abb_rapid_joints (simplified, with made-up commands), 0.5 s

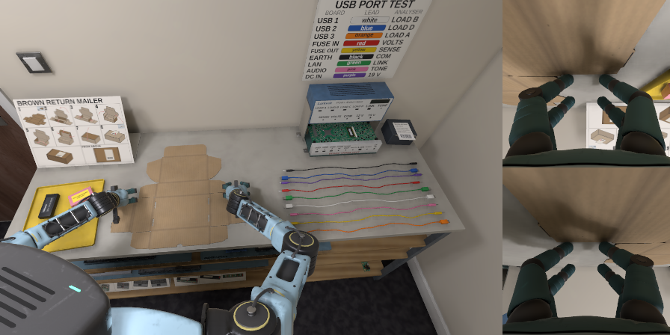R joints 51 37 -81 71 17 -37 -21, 650 -230 878, 72 0 -69, 0 100 0, 34, tips 19 -25 131, 19 25 131, -19 25 131, -19 -25 131. L joints 56 35 -85 69 31 -40 -29, 648 223 876, 63 1 -78, -1 100 0, 33, tips 19 25 130, 19 -25 131, -19 -25 131, -19 25 131. Torso joints 822. Base. Camera 36 -216 1849, 59 -7 -80, -8 -100 3
T_ROB_R: MoveAbsJ [51.2,36.7,-81.3,71.4,17.0,-36.9,-20.8], v10, fine, tool0;
T_ROB_R: g_MoveTo 33.9;
T_ROB_R: Set_thumb [18.5,-25.2,131.3];
T_ROB_R: Set_index [18.6,24.8,131.1];
T_ROB_R: Set_middle [-18.6,25.0,131.2];
T_ROB_R: Set_ring [-18.6,-24.9,131.2];
T_ROB_L: MoveAbsJ [55.8,34.6,-84.5,68.9,31.0,-40.4,-29.1], v10, fine, tool0;
T_ROB_L: g_MoveTo 33.4;
T_ROB_L: Set_thumb [19.1,24.8,130.5];
T_ROB_L: Set_index [18.6,-24.8,130.9];
T_ROB_L: Set_middle [-18.6,-25.0,131.0];
T_ROB_L: Set_ring [-18.6,24.9,131.0];
Set_torso [821.6];
Set_base [0.0,0.0,0.0];

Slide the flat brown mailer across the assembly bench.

T_ROB_R: MoveAbsJ [52.7,45.3,-84.0,87.1,32.8,-48.3,-28.2], v150, fine, tool0;
T_ROB_R: g_MoveTo 34.1;
T_ROB_R: Set_thumb [18.6,-25.9,131.2];
T_ROB_R: Set_index [18.6,25.3,131.5];
T_ROB_R: Set_middle [-18.6,25.3,131.5];
T_ROB_R: Set_ring [-18.6,-25.3,131.5];
T_ROB_L: MoveAbsJ [54.4,43.9,-85.2,86.4,36.9,-50.4,-29.3], v150, fine, tool0;
T_ROB_L: g_MoveTo 34.6;
T_ROB_L: Set_thumb [18.1,25.8,131.5];
T_ROB_L: Set_index [18.6,-25.0,131.1];
T_ROB_L: Set_middle [-18.6,-25.0,131.1];
T_ROB_L: Set_ring [-18.6,25.1,131.1];
Set_base [0.1,0.0,0.0];
